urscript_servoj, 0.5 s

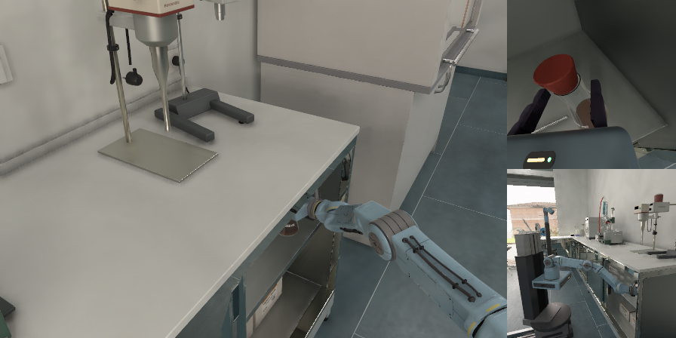R joints 7 86 -14 41 132 41 32, 921 -98 639, 96 18 -21, 18 -98 -1, 66. Torso joints 341. Camera -59 613 1510, 74 -42 -53, -49 -87 0
servoj([0.1170, 1.5054, -0.2386, 0.7230, 2.3114, 0.7155, 0.5507])
rq_move(20)
set_torso([0.341])

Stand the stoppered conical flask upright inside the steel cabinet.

servoj([0.0809, 1.3155, -0.3142, 1.2401, 2.3499, 1.0867, 0.2734])
rq_move(9)
